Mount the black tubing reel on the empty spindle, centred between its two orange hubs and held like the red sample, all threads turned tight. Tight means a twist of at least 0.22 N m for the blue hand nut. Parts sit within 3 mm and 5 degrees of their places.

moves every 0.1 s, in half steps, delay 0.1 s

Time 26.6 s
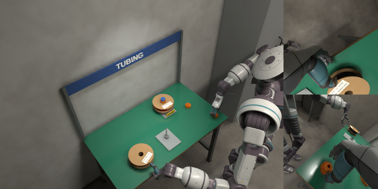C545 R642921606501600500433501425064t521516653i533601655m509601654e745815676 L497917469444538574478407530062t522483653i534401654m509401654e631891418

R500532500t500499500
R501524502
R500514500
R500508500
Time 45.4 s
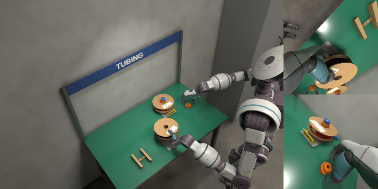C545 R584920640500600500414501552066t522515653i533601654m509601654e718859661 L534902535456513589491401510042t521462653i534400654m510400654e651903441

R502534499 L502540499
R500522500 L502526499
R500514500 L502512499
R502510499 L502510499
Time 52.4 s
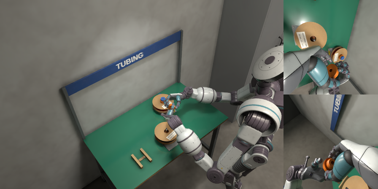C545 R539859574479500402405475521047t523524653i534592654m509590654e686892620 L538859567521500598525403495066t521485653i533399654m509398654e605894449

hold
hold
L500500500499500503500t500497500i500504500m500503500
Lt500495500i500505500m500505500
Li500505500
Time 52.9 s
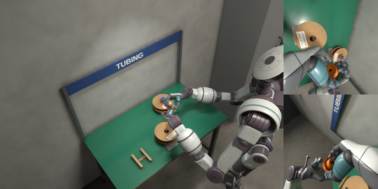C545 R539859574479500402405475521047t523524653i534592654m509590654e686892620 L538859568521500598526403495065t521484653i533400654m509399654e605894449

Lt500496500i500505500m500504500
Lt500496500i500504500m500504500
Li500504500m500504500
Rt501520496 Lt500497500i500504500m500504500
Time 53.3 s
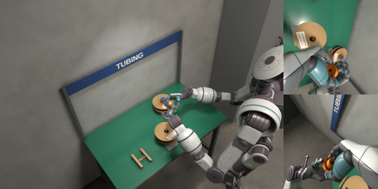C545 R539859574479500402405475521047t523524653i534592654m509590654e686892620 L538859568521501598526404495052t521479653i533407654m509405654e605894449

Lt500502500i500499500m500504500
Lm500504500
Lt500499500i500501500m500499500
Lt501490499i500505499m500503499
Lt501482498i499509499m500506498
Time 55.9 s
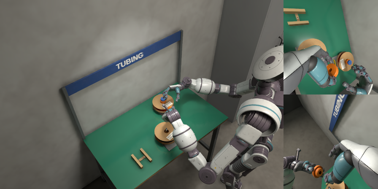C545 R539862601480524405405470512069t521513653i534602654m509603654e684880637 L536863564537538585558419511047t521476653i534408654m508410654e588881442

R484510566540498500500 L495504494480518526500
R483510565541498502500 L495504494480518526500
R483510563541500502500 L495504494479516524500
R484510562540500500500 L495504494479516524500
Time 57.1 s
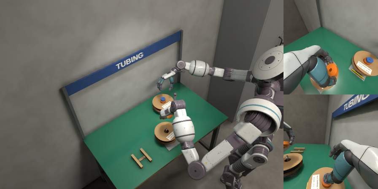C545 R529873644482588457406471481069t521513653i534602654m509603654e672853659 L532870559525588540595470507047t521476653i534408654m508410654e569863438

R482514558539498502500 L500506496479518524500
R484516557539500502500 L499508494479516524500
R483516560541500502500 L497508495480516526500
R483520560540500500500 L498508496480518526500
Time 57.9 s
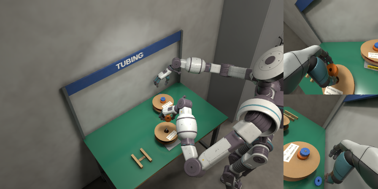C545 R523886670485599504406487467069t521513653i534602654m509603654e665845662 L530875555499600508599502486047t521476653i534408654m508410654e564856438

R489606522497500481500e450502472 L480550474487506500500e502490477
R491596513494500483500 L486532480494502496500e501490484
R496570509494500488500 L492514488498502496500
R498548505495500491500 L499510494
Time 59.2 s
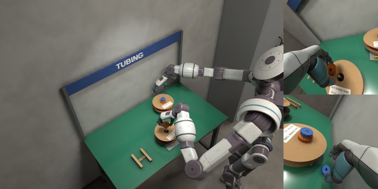C545 R521912675500600500406500467069t521513653i534602654m509603654e650845653 L526885549500600500598500481047t521476653i534408654m508410654e565854432

L505534502
L503528501
L502518499
L501510502
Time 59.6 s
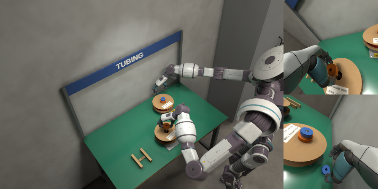C545 R521912675500600500406500467069t521513653i534602654m509603654e650845653 L527891549499600499598500481047t521476653i534408654m508410654e567857432

L500508500
L500506500
L500504500
hold
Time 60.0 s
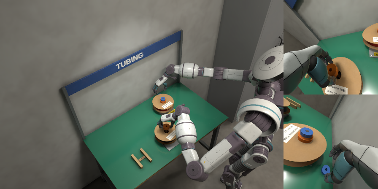C545 R521912675500600500406500467069t521513653i534602654m509603654e650845653 L527893549499600499598500481047t521476653i534408654m508410654e567857432

hold
hold
R496520506t500506500i500496500m500497500 L500518500
R494542510t500507500i500495500m500495500 L500538500
R495560507t500506500i500495500m500495500 L499552498
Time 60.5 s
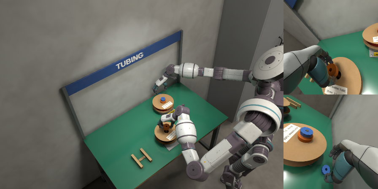C545 R521915676500600500406500467064t521516653i534600654m509601654e648846651 L527896549499600499598500481047t521476653i534409654m508410654e568858432

R494558505502500499500i500495500m500495500 L498548501e510510493
R497546504i500499500m500499500 L500536500
R500532500t500508499i499496500m500496499 L500524500
R501520502t500501500i500499500m500498500 L500510500
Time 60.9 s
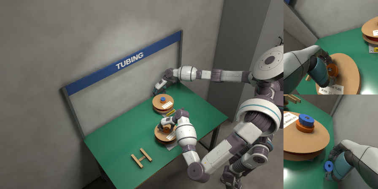C545 R520926677501600500406501467055t521521653i534596654m509597654e643848647 L527905549500600499598500481047t521476653i534409654m508410654e570860431

R500512500t500505500i500497500m500496500
Rt500497500i500501500m500500501
R500502500t500497500m500501500
hold
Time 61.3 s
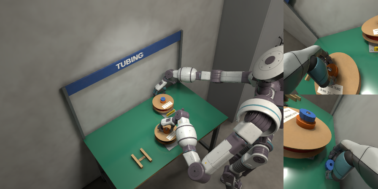C545 R520928677501600500406501467050t521524653i534594654m509594655e643848646 L527905549500600499598500481047t521476653i534409654m508410654e570860431

hold
Rt500502500i500499500m500498500 Lt501484497i499508498m500507498
R500500500500502500500t500505500i500496500m500495500 L499500498t500495500i500503500m500502500
Lt500501500i500499500m500499500
R500500500500500500500t500504500i500496500m500495500 L500496500
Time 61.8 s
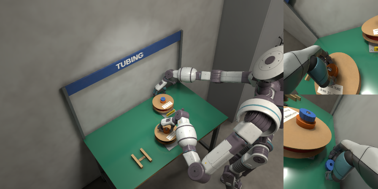C545 R520928677501600500406501467049t521523653i533593654m509592654e643848646 L527905549500600499598500481048t521477653i534408654m508409654e570860431

Rt500503500i500496500m500495500 L501476497i500499500m500499500
Rt500503500i500496500m500495500 L498454496t500501500i500499500m500499500
Rt500503500i500496500m500495500 L490434489498506501500t500502500i500497500m500497500
Rt500498500i500496500m500501500 L481430480496514502500t500506500i500493500m500493500
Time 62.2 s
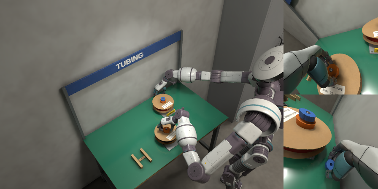C545 R520928677501600500406501467039t522527653i533587654m509586655e643848646 L527899549499600499598501480051t521479653i534406654m508408654e568858430

Ri500496500m500501500 L465450471496524506500t500509500i500491500m500490500e484446454
Ri500496500 L454482463495532507500i500492500m500491500
Rt500504500i500499500m500498500 L447500457495536507500
Rt501510499i500498500m500495499 L445502458496538509500
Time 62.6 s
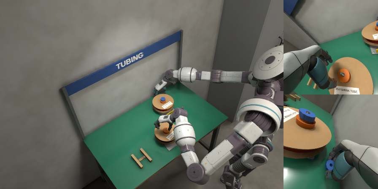C545 R520928677501600500406501467040t521525653i534583655m509587655e643848646 L519890542494600496592504462070t521487653i534397654m509397654e566847420

Rt501511498i500498499 L445502458496538509500t501501500
R501496502t501510498i499496498m499495498 L448502459496538509500
R501478502t501511498i499494498m499494498 L448500459497536508500
R500454500t501513498i499493499m500493498 L447502457497536508500
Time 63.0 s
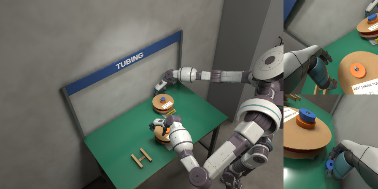C545 R520927677501600500406501467036t522528653i533584654m509585654e644848647 L508890534486599494578507438072t521488653i534396654m509396654e567837409

R499424498 L447502457497538508500
R502404499t501514498i499493499m500493498 L447502457496538509500
R503392496501498502500t501515497i499492498m499492497e526468538 L447502457496538509500
R502394490502494504500t501517496i499491498m499491497e528468537 L447504457496536509500
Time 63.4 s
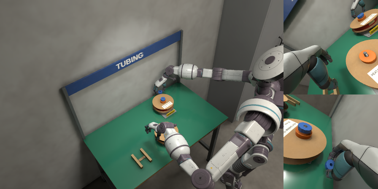C545 R520913677501600501406501467036t522528653i533584655m509585654e648845651 L497890526479598496560509421072t521488653i534396654m509396654e568830403

R504400469505488509500t501520496i499490498m500490497 L447502457496536509500
R507412447508482516500t501521495i499490497m500490497 L447504457496536509500
R508428424510478520500 L445500458496538509500
R510448405507476519500t502520495 L447498457496538509500
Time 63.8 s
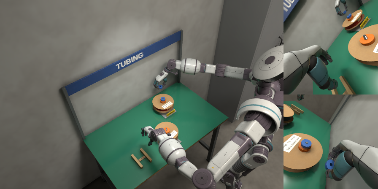C545 R520892671493600505409496460035t521529653i534583655m509585654e656842659 L486891518472596499536509407072t522488653i534396654m509396654e568823399

R510472392505476515500 L451500460497534508500
R507482391505478513500 L455502465496532506500
R506490389504480512500e515520495 L465502475496524505500
R506494389503482510500e510518493 L477500485497514504500
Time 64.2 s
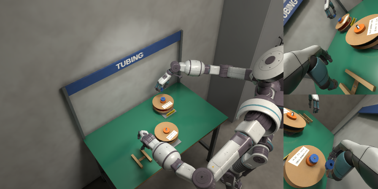C545 R522884650480598509417488445035t521529653i534583654m509585654e663846660 L475891509467594504510508401072t522488653i534396654m509396654e567821400

R507494391503480510500 L489498492499508503500
R509496390504480507500t502517496i499492498m500491497 L495498496
R508498388502478504500t502515497i499493498m500492497
R506498387503476501500t502514498m500493498 L499502498498500501500
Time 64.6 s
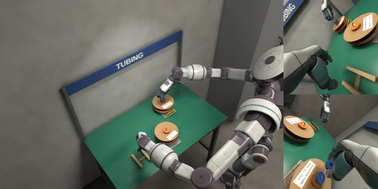C545 R523882623472595509428485432035t521529653i534583654m509585654e664851657 L472890507465594506503508400072t522488653i534396654m509396654e566821401

R505500390502476499500t502515497m499492498
R504500393503474496500t502514497m499493498
R503502391501472493500
R503502391501472488500t502516497
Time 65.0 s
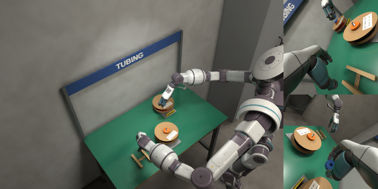C545 R524882602471595506440487421035t521528653i534583654m509584655e659853653 L472891507465593506502507400072t522488653i534396654m509396654e566821401

R505506390501470484500t501518496i499492498m500492497 L500500500
R503506391502468481500t502520495i498491498m500491497
R500510390501470479500t502521495i498490498m500490497e423482450
R499512393500474478500e423484445
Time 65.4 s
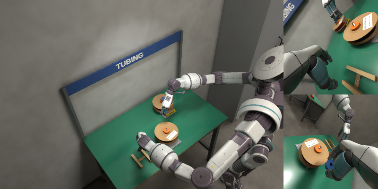C545 R525883579480598502458493410035t522529653i534583654m509584654e645852645 L472891507465593506502507400072t522488653i534396654m509396654e566821401

R501514396500480478500
R501518405501486479500
R500512430499494485500t501517496i499491498m500491497
R502508459499498489500t501519496
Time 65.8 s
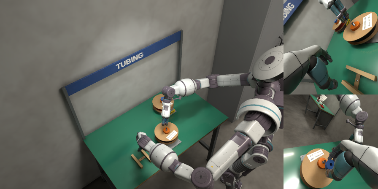C545 R526887555497600501473500404035t522529653i533583655m509585655e628850630 L472891507465593506502507400072t522488653i534396654m509396654e566821401

R502506481t502520495i499490497m499490496
R500502491499500498500t501514497i499493498m499493497
Rm500493498
hold
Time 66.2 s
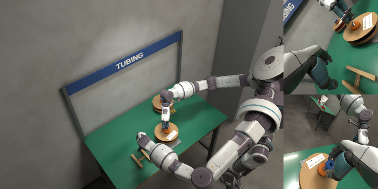C545 R526888551501600500473500404035t521528653i534583654m509585654e627850628 L472891507465593506502507400072t522488653i534396654m509396654e566821401

hold
R502516499
R504530498501500497500
R504534498
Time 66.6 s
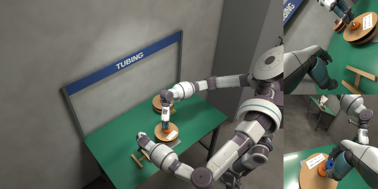C545 R526889551500600500473500404035t521528653i534583654m509585655e627850628 L472891507465593506502507400072t522488653i534396654m509396654e566821401

R499524498
R500516500
R500510500
R500510500t501516497
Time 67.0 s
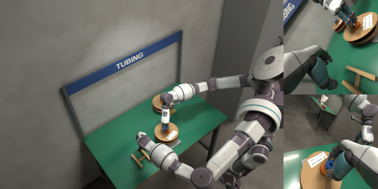C545 R527895550502600500473501404035t521528653i534583654m509585655e628852627 L472891507465593506502507400072t522488653i534396654m509396654e566821401

R500506500t501515497
R500502500
hold
hold
R500504500
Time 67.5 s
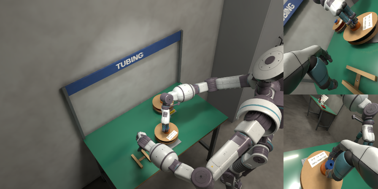C545 R527896550502600500473501404035t521528653i534583654m509585655e628853626 L472891507465593506502507400072t522488653i534396654m509396654e566821401

R500508500
R499510498
R499508498500504500500
R499506498500528500500t502516497
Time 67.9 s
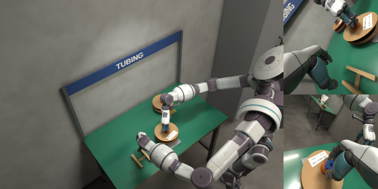C545 R527897550502600500472501404035t521528653i534583654m509584654e628853626 L472891507465593506502507400072t522488653i534396654m509396654e566821401

R500506500501556502500t502518496i499492498m499492497
R500506500501574502500t502520495i499491498m499491497
R500506500500584500500t502522495
R500506500500588500500t502521495
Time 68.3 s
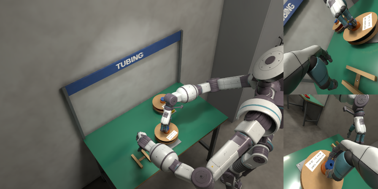C545 R527898550502600501442501419035t521528653i534583654m509584654e634857629 L472891507465593506502507400072t522488653i534396654m509396654e566821401

R499506498503590501500
R499506498503584501500
R501506497503576501500
R502504499503554501500
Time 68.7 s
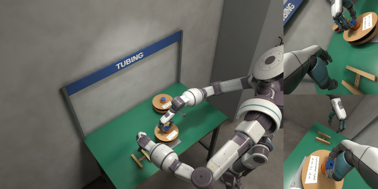C545 R527898550502600499403502475034t520528653i534582654m509584654e641868623 L472891507465593506502507400072t522488653i534396654m509396654e566821401

R500504500503526501500
hold
hold
Rt504520496
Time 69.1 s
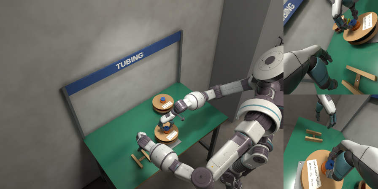C545 R527898550501600500400501493034t520529653i534583654m509584654e641870621 L472891507465593506502507400072t522488653i534396654m509396654e566821401

R499504498t502509499i499496499m500496499
R497504499t499500500i500500501m500500501
R495504498t499500500i500501500m500501500
R491504500t500500499i500501500
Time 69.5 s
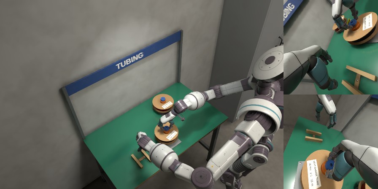C545 R526898550501600500400501493037t520526653i534583655m509585655e640870621 L472891507465593506502507400072t522488653i534396654m509396654e566821401

R489502501501500502500i500501499m500501499
R487500502t501501500i500502500m500502500
R485500501t500499500i500506500m500506500
R484498499t501497500i500511500m500510500
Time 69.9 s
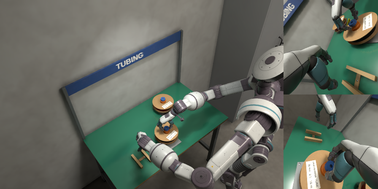C545 R525898550501600501400501493045t520520653i534585654m509586654e639869620 L472890507465593506502507400072t522488653i534396654m509396654e566821401

R481500485t501497499i500512500m500510500
R478502471
R472500467t502504500
R465500475t502509500e473488478
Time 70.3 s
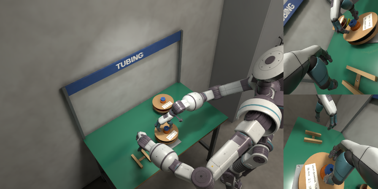C545 R522898548501600501400501493068t520509652i534597654m509597654e637869617 L472890507465593506502507400072t522488653i534396654m509396654e566821401

R458500492t501512500e474484484
R456500511t498514500e478484493
R465502529t495512500e488486504
R476502541t491508500
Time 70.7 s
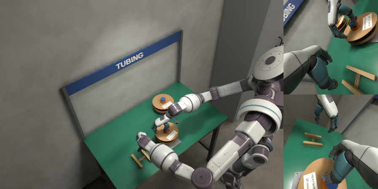C545 R513898545501600501400501493059t529518653i534598654m509598654e630865613 L472891506465593506503507400072t522488653i534396654m509396654e566821401

R493502548t489502500
R510504546t489495500
R527504536t491490500
R538504521t495487501
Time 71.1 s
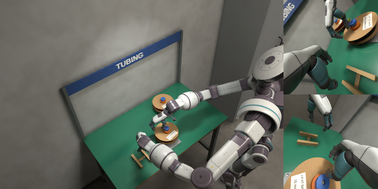C545 R511897553501600501400501494048t521530652i534598654m509598654e632864616 L471891507465593506502507400072t522488653i534396654m509396654e566821401

R542502503t499486501
R540502491t502488501
R532502475t504491500
R522502464500502500500t506495500
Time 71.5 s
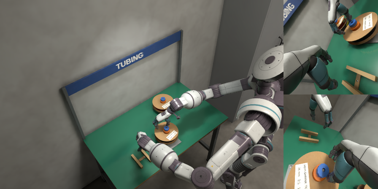C545 R519898555500600500400500493061t514516653i534598654m509598654e638867621 L472891507465593506502507400072t522488653i534396654m509396654e566821401

R506500459t506499500
R493500459t507502501e480498479
R477500467t506505501
R466500477t505508501
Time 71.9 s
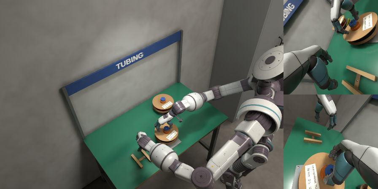C545 R521898547500600500400500493070t521508653i534598654m509598654e635868616 L472890507465593506502507400072t522488653i534396654m509396654e566821401

R459500494t502510500
R458500510t499512500
R466500526t495511500
R476502537t492507499
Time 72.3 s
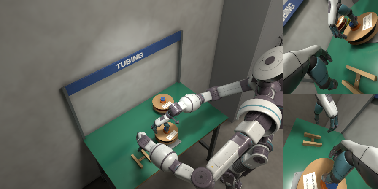C545 R513898545501600500400501494062t530515654i534598654m509598654e631866613 L472890506465593506503507400072t522488653i534396654m509396654e566821401

R492502547t489504499
R508502547t487498500
R526504538t488491500
R538506526t492486501
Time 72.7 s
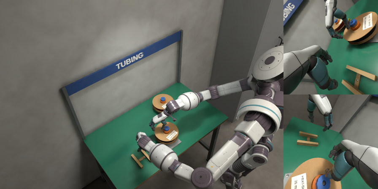C545 R512898553501600500400501494048t520530652i534598654m509598654e633866618 L471891507465593506502507400072t522488653i534396654m509396654e566821401

R544504507t497485501
R542502490t501487501e524510517
R532500475t504491500
R520500465t506494500
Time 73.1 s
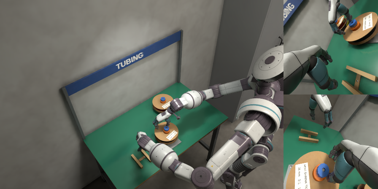C545 R520898554500600500400500494063t514514653i534598654m509598654e639868621 L472890507465593506502507400072t522488653i534396654m509396654e566821401

R504502460t507498500
R491500460t507502501
R477500469t505505501
R467500479t504508501
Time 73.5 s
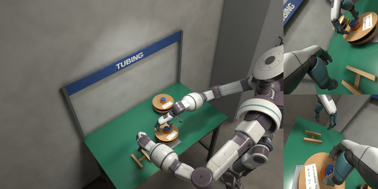C545 R521898548500600500400500494070t520507653i534598654m509598654e637869617 L472890507465593506502507400072t522488653i534396654m509396654e566821401

R459502494t502510500
R458502510t499512500
R464500527t496512500
R477500539t492508500
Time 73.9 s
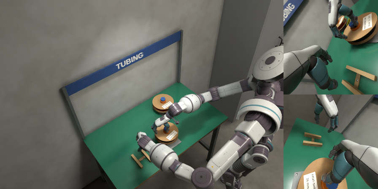C545 R514898545501600500400501494064t529513653i534598654m509598654e631867612 L472890506465593506503507400072t522488653i534396654m509396654e566821401

R493502548
R509502549t487498500
R526504538t488491500e525502537
R538506526t491486500
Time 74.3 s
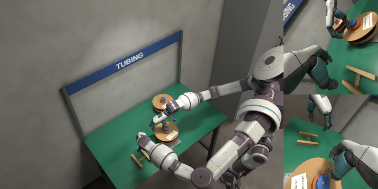C545 R512898553501600500400501494047t521531652i534598654m509598654e634866618 L471891507465593506502507400072t522488653i534396654m509396654e566821401

R542504508t497483500
R540502491t501485500
R531500477t504490501
R522500473t506494501
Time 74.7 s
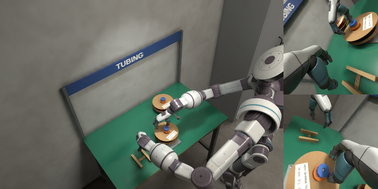C545 R520899554500600500400500494064t514514652i534598654m509598654e639868621 L472891507465593506502507400072t522488653i534396654m509396654e566821401

R511502478t506499501
R503502487t505502501
Rt503505500
R500500500t503506500
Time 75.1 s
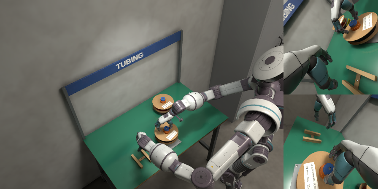C545 R522899551500600501400500494067t520510653i534598654m509598654e639869619 L472891507465593506502507400072t522488653i534396654m509396654e566821401

Rt502507500
Rt502508500
R498500496t502508500
R494500483t502509500
